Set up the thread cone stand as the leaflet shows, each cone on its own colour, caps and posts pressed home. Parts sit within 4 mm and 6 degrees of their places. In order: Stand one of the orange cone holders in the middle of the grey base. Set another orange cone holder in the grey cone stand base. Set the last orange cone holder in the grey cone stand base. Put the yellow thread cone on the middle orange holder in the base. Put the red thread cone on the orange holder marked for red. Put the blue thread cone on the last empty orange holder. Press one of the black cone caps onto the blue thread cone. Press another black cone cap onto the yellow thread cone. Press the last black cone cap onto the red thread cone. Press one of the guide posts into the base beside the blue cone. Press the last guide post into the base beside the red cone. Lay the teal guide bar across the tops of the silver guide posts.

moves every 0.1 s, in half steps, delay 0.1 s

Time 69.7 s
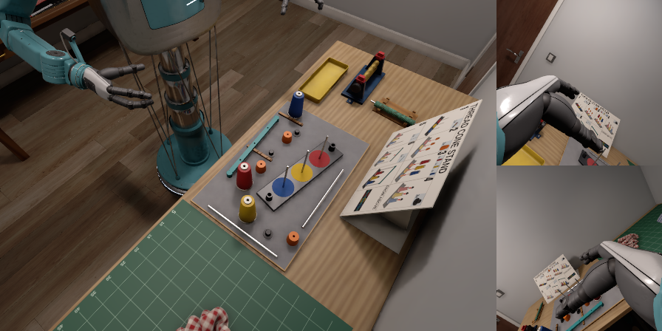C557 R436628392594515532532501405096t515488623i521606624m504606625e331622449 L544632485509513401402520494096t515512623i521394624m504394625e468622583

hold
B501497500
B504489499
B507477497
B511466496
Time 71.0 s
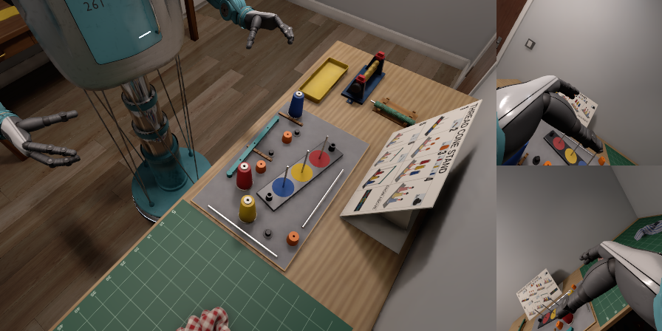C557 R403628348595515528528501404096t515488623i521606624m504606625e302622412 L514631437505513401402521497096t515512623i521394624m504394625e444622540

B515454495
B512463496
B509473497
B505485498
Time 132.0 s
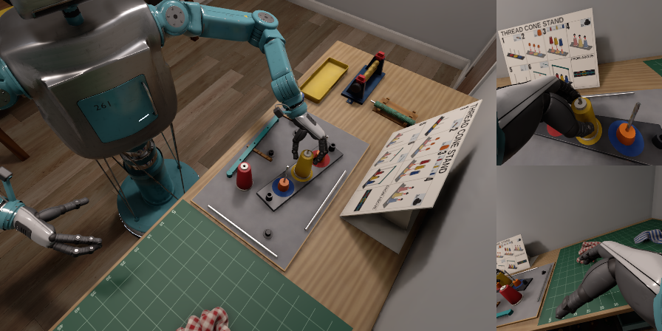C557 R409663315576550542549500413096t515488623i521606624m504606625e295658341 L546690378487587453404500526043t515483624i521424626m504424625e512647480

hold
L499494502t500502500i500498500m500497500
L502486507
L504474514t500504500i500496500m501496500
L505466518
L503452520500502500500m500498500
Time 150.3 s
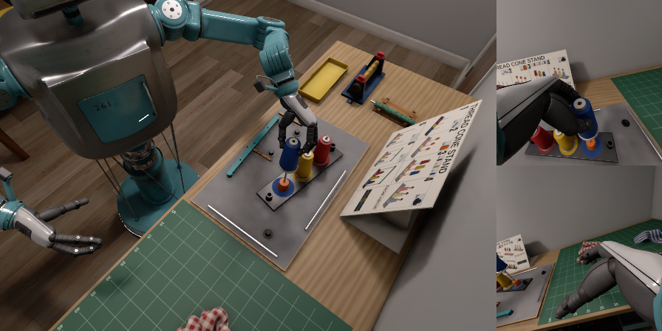C557 R409663315575550542549500413096t515488623i521606624m504606625e295658341 L530658364479587455409500542034t515477624i521428625m503427625e517643465

L500574500
L500582500
L499580502
L500568500
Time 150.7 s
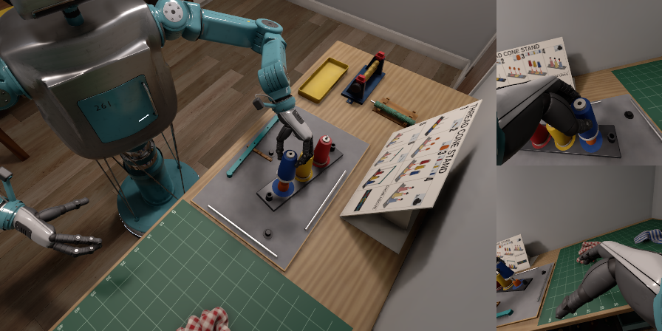C557 R409663315575550542549500413096t515488623i521606624m504606625e295658341 L530676365480587456409500542034t515477624i521428625m503427625e515648469

L500556500
L500542500
L500536500
L500532500
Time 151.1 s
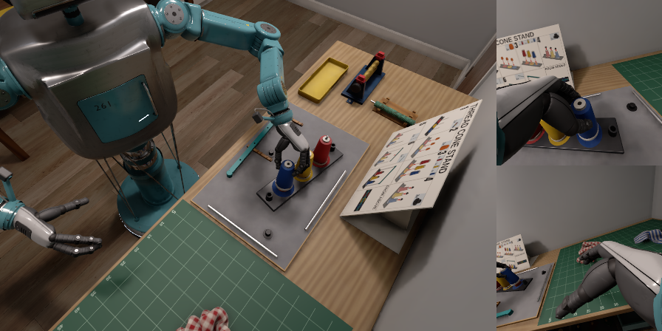C557 R409663315575550542549500413096t515488623i521606624m504606625e295658341 L530685365480587456409500542034t515477624i521428625m503427625e514651470

L500530500
L500518500
L500506500
hold
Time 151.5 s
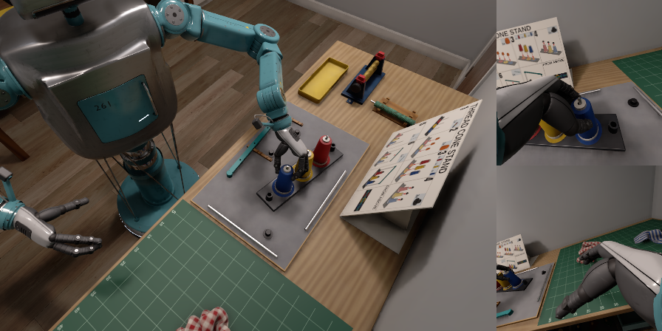C557 R409663315575550542549500413096t515488623i521606624m504606625e295658341 L530690365480587456409500542034t515477624i521428625m503427625e513653470

L499500502
hold
Lt501483496i500512498m501506499
Lt499500500i500501500m500501500
Lt500501500i500499500m500499500
Lt500501500i499499500m500499500
Lt500501500i500498500m500498500
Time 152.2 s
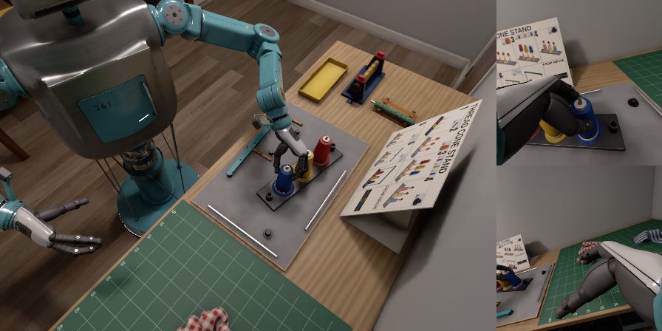C557 R409663315575550542549500413096t515488623i521606624m504606625e295658341 L530690365480587456409500542038t515480624i521426626m503426626e513653470

Lt500502500i500498500m500497500
Lt500503500i500497500m500496500
Lt500503500m500499500
Li500500499m500501500
Li500501500
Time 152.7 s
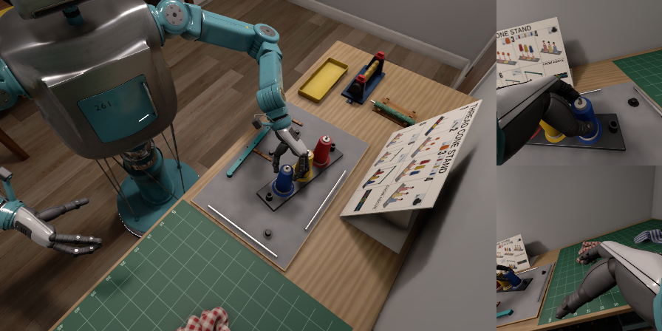C557 R409663315575550542549500413096t515488623i521606624m504606625e295658341 L530690365480587456409500542045t515483624i521423626m504422626e513653470

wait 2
L503490505t500502500i500497500m501498500
L505480510
L508468515t500503500i500496500m500496500
L509458519
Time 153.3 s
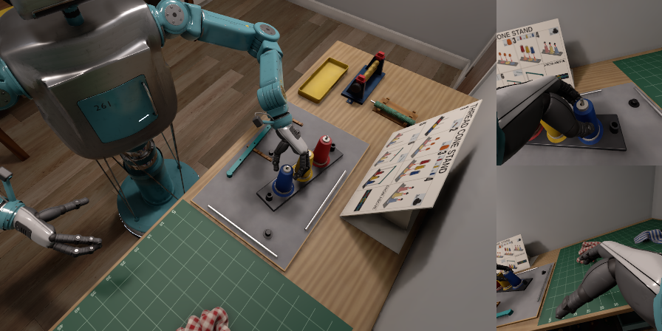C557 R409663315576550542549500413096t515488623i521606624m504606625e295658341 L530688366480587456409500542047t515484624i521422625m504422626e513652471

L512450524
L511448526
L507466519
hold
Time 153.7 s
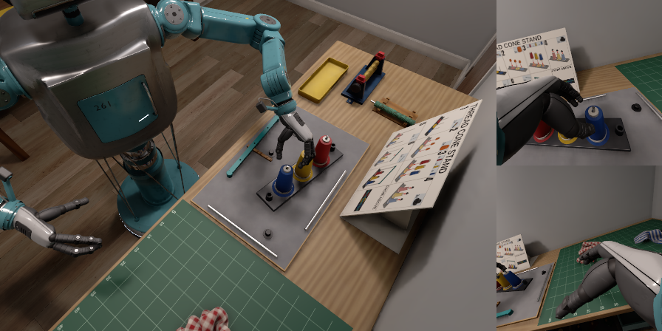C557 R409663315576550542549500413096t515488623i521606624m504606625e295658341 L533677371480587456409500542051t515486624i521420625m504419626e514645476

hold
hold
Lt500501500i500499500m500501499
Lt500507501i499492501m500511495
Lt500515501i497484501m501527481
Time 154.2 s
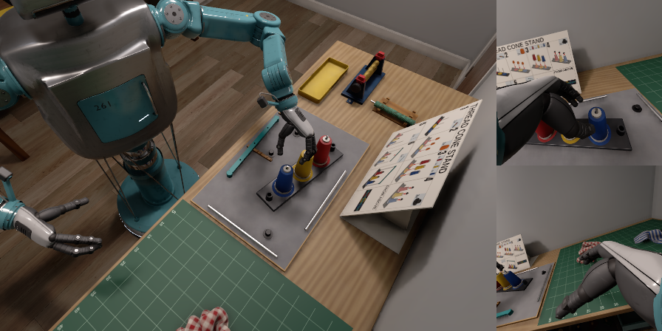C557 R409663315576550542549500413096t515488623i521606624m504606625e295658341 L533677371480587456409500542052t515487624i521419626m504420625e514645476

Lt500521499i495482499m502533463
Lt500519498i495484497m502523458
Lm501510471
Lm500501488
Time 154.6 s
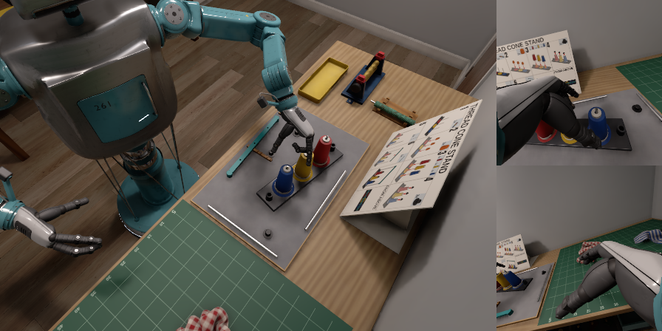C557 R409663315576550542549500413096t515488623i521606624m504606625e295658341 L533677371480587456409500542068t515510624i516397625m506456583e514645476

Lm500500495
Li500499500
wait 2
L499500498t500498501i500503501
L494500484500498500500e503502484
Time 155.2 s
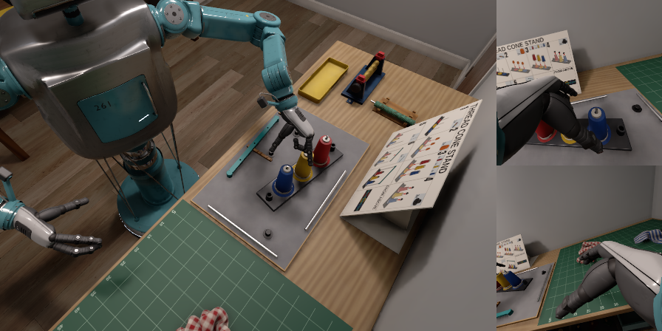C557 R409663315575550542549500413096t515488623i521606624m504606625e295658341 L533677371480587456409500542072t515512623i515394624m506456574e514645476

L488500469500496500500t500495502
L485502464500494500500t500498501i500505502
L484504462500494500500t500492502i500512503m500501498
L484502462498494499500t500496500i500504500m500501500
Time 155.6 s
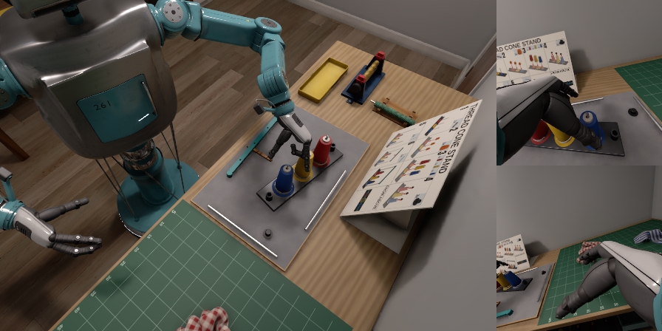C557 R409663315576550542549500413096t515488623i521606624m504606625e295658341 L531677365481587455408500539065t515508624i515399625m506456574e515647470

L484502462498494499500t500492502i500505501m500500499
L483502464498494501500t500502499i500493498m500500501
L483502464499494502500t500500499i500498498
L485502464500494500500i500500498
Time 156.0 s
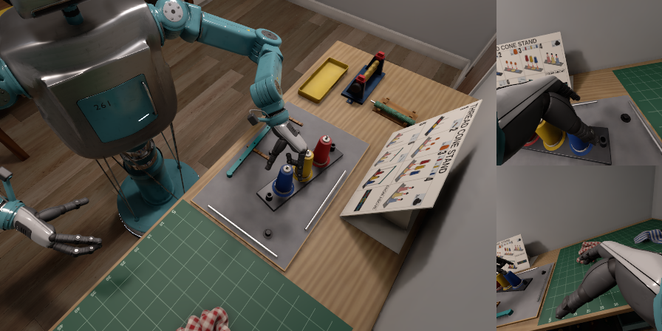C557 R409663315575550542549500413096t515488623i521606624m504606625e295658341 L527677357482587453406500535056t515503625i515407627m506457574e514652462

L486504463500494500500t500496499i500505498
L485506464498494499500t500496500i500501499
L485506466498494499500t500495500i500504495
L486510469498494499500t500495499i500504495
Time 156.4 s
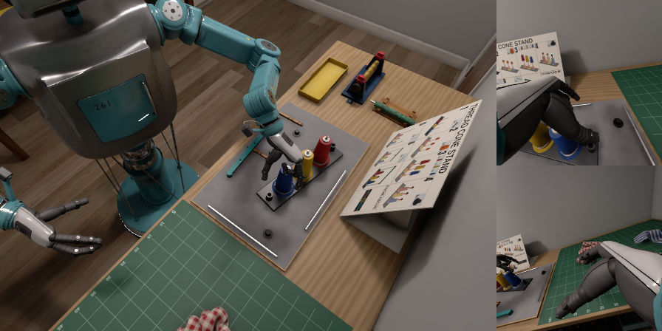C557 R409663315575550542549500413096t515488623i521606624m504606625e295658341 L524678349485586452405500531050t515499624i515410624m506457574e513656451

L488514469500494500500t500495496i500505492
L488518471500494500500t500495493i500503494
L488520476498494501500t500496493i500504492
L490524478498494499500t500496492
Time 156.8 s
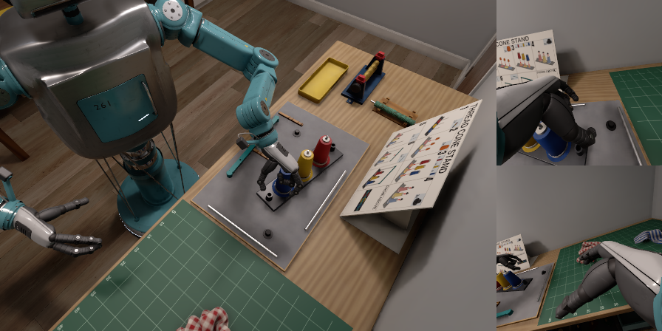C557 R409663315575550542549500413096t515488623i521606624m504606625e295658341 L522681343487586451404500527041t515493619i515416616m506457574e511658446

L491526481500494500500t500494496i500503500
L493530481500494500500t501488497i501510498m500500498
L494532484498494501500t501496494i501504495m500499500e491512487
L494536486498494499500t500499493
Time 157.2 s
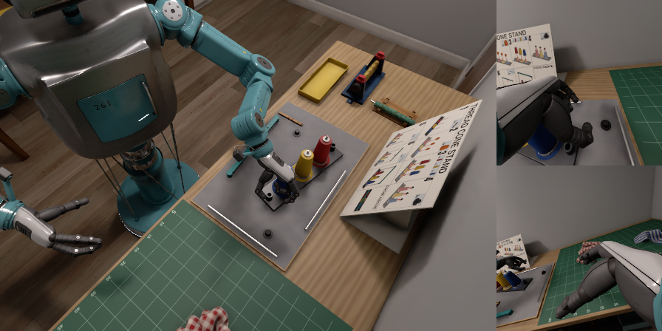C557 R409663315575550542549500413096t515488623i521606624m504606625e295658341 L520687339488586450403500523028t516483613i516424612m506457573e508662441

L493536488498494499500t500501495i500499497m500500501
L493538488500494500500t500499497i500503499
L493538488500494500500t501496499i501505500
L495540488499494502500t501496499i501505500
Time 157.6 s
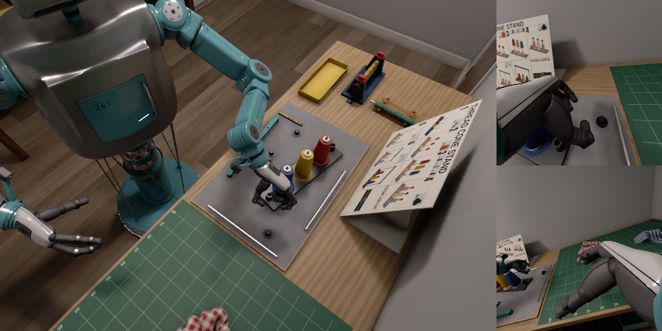C557 R409663315575550542549500413096t515488623i521606624m504606625e295658341 L518696336491585449402500518026t516482607i517427608m506456574e505666438

L495536488498494501500t500495500
L496522493t500496500i500502500
hold
hold
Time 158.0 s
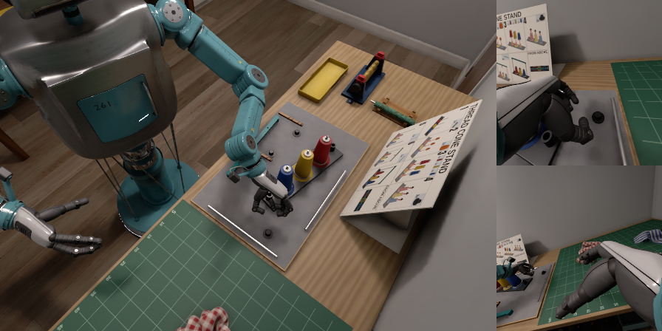C557 R409663315575550542549500413096t515488623i521606624m504606625e295658341 L518701335492585448401500516019t516478607i517430608m506456574e503668437

Lt500499499i500504499m500500499
Lt501497499i501506498m500500497
L499512489t500501500i500501500m501500500
L498532472t500500501i499497501m500500501
L494544463i499497501m500500502
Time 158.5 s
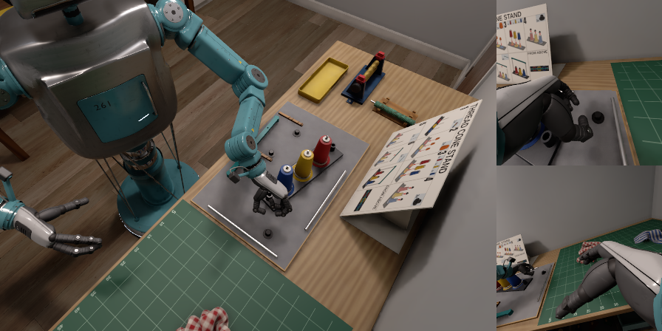C557 R409663315575550542549500413096t515488623i521606624m504606625e295658341 L518701334492585448401500516015t517475606i518434607m506456572e502669436

L494544463501500498500e481506465
L494540469i500501500
L497532476t501497499i501503499m500500499
L496524484t501498499i500501500m500500501
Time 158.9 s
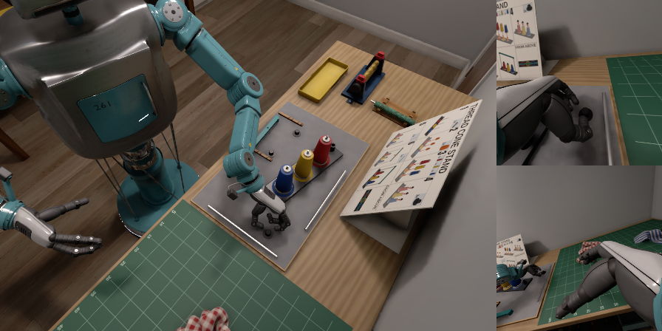C557 R409663315575550542549500413096t515488623i521606624m504606625e295658341 L517710327492585448401500516017t517476607i517431608m506457574e498670429

Lt500497499i500502499m500500499
Lt500499500i500500501m500500501
hold
Lt500497501i500504501
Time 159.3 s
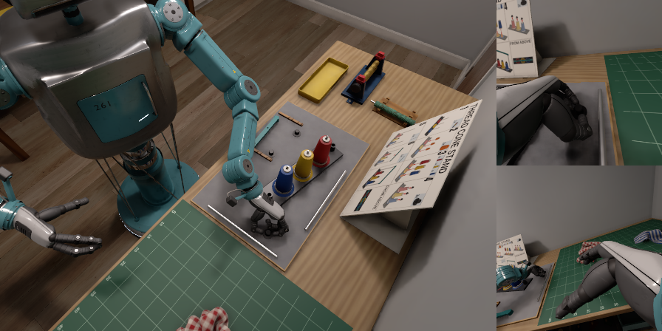C557 R409663315575550542549500413096t515488623i521606624m504606625e295658341 L516713325492585448401500516013t517473606i517433607m506457574e496671427

Lt500496500i500505500
Li500505500
Lt501497500i501505500
Li501505500
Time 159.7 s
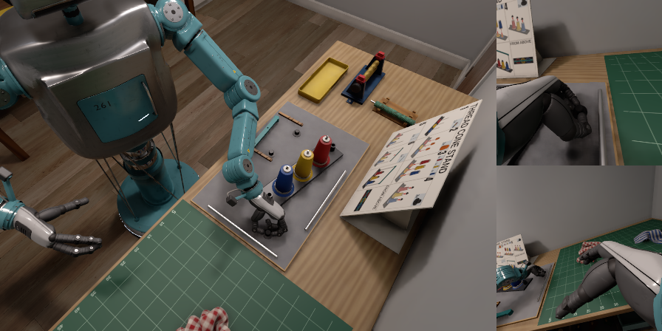C557 R409663315576550542549500413096t515488623i521606624m504606625e295658341 L516713325492585448401500516007t517470606i518437608m506457575e497671427

Lt500498500i501505500
Lt500499498i501503498m500500499
Lt500491495i501509494m500500497
Lt502484491i503515490
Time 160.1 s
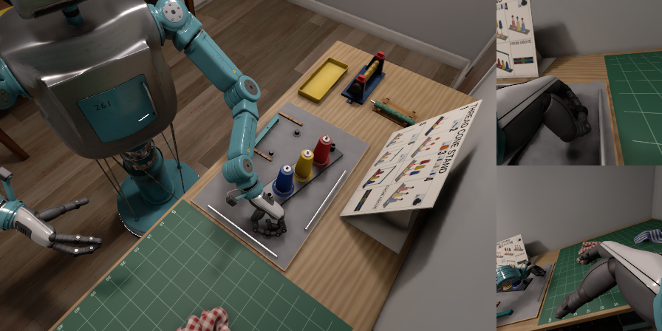C557 R409663315576550542549500413096t515488623i521606624m504606625e295658341 L516713325492585448401500516005t518469607i519441608m506457575e497671427

Lt501487494i502512493m500500497
Lt501492496i502508495m500500497
Lt500494497i502507496m500500497
Lm500500497
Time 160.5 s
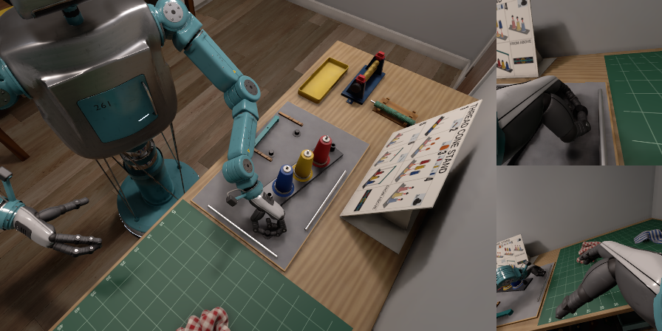C557 R409663315576550542549500413096t515488623i521606624m504606625e295658341 L516713325492585448401500516004t518467606i518441608m506456571e497671427

Lm500500497
hold
L500496500m500500497
L503474505
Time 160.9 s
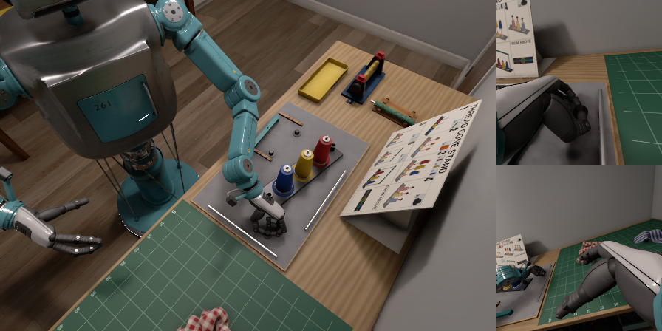C557 R409663315576550542549500413096t515488623i521606624m504606625e295658341 L516713325492585448401500516003t518467606i519440608m506456567e497671427

L505450512500498500500t500495497m500500497
L513430533500494500500
L519420556500490500500
L523416569500486500500t500494497i501508495m500499499e540474549
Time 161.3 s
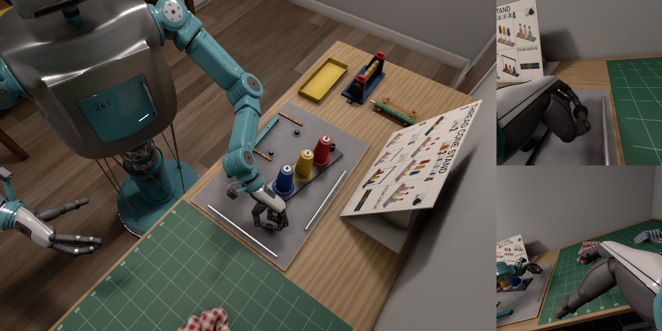C557 R409663315576550542549500413096t515488623i521606624m504606625e295658341 L517704328493585448401500514003t518467606i519440608m506456564e499669430

L523418571500486500500t500492496i501510494e538470549
L525418572500486500500t500490495i501512493e533468545
L524418574502486501500t501488493i502514491m500499500e528468546
L525424578502486501500t501486492i503515490e528468548
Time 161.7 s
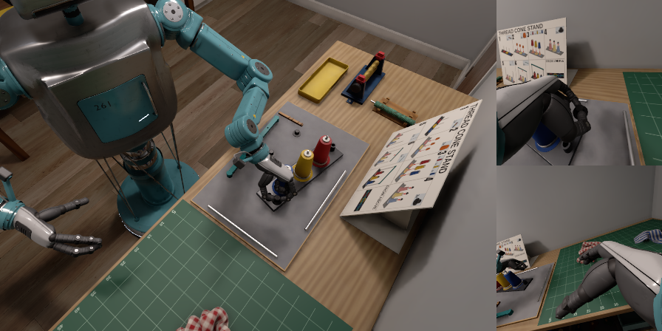C557 R409663315576550542549500413096t515488623i521606624m504606625e295658341 L523687342499585447400501504004t518467606i518440608m506455563e507664440

L528438581501486502500t501485491i503517489e524472553
L526474574499488502500e516482559
L522506561500490500500t502482491i502519488
L513516535t502484491i503518489
